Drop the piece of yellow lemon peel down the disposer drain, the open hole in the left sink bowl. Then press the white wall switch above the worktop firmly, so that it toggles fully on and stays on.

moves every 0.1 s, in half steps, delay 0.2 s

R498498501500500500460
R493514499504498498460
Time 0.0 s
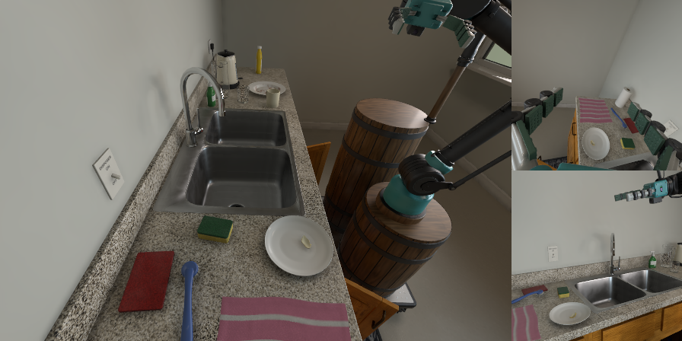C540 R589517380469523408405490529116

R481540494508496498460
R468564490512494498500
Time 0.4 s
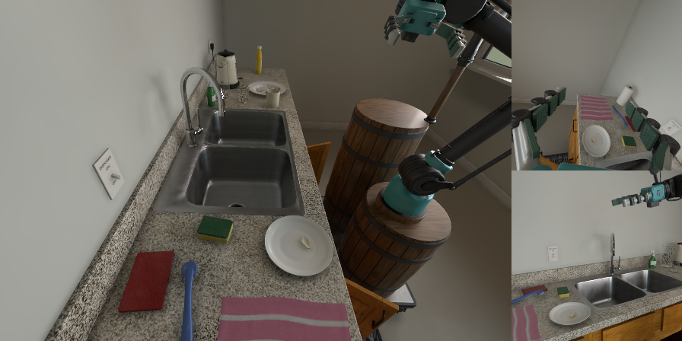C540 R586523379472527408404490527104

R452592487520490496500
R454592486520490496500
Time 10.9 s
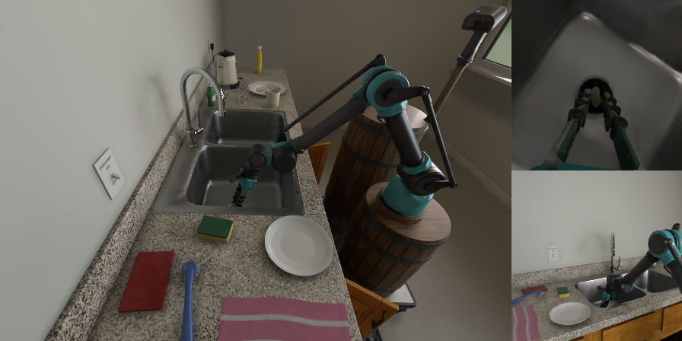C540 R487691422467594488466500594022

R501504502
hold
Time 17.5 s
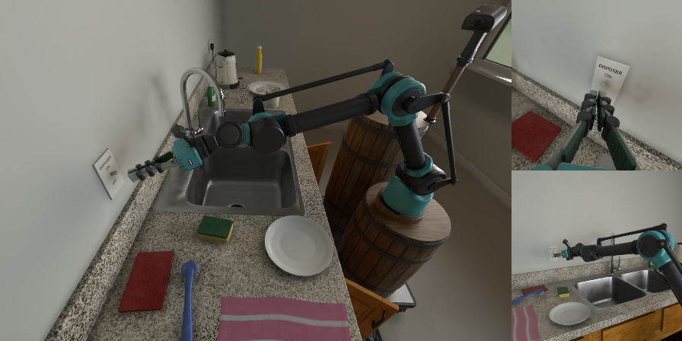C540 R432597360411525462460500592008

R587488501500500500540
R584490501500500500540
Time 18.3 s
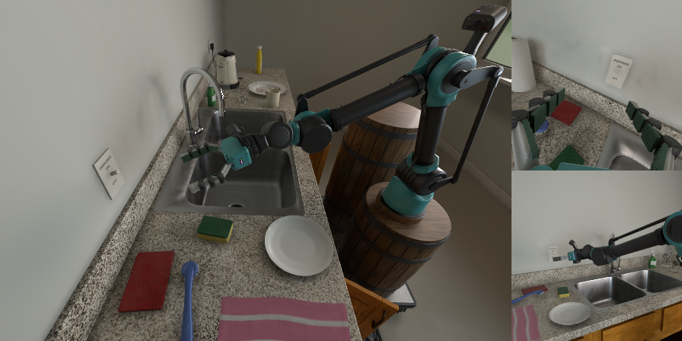C540 R462595360411525462461500592116

hold
hold
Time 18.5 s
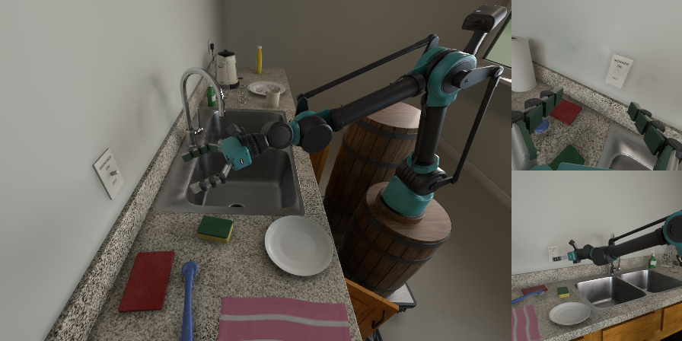C540 R462595360411525462461500592116

hold
hold
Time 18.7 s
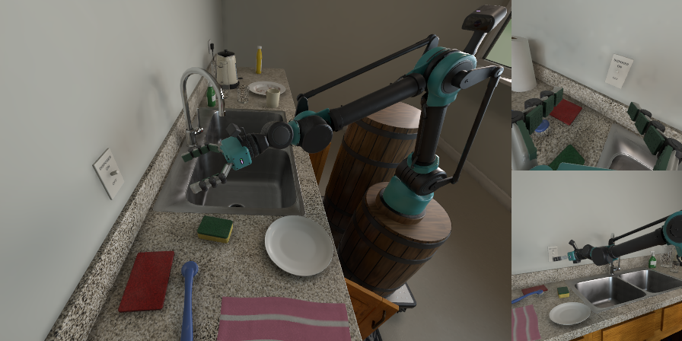C540 R462595360411525462461500592116

hold
hold
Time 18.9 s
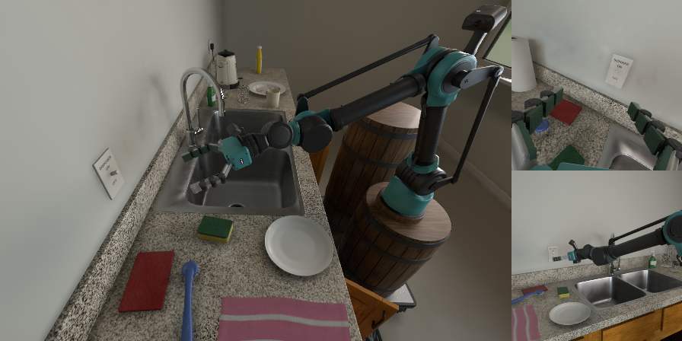C540 R462595360411525462461500592116

hold
hold
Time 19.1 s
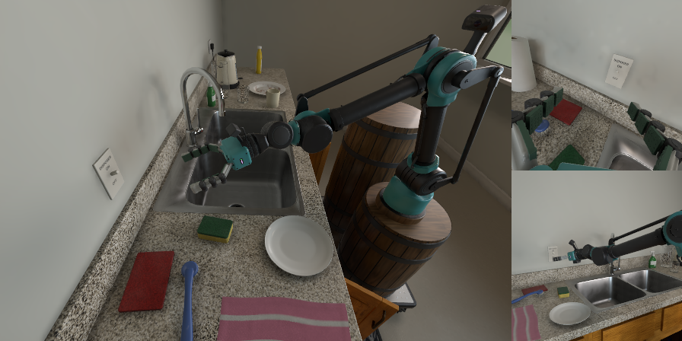C540 R462595360411525462461500592116

done
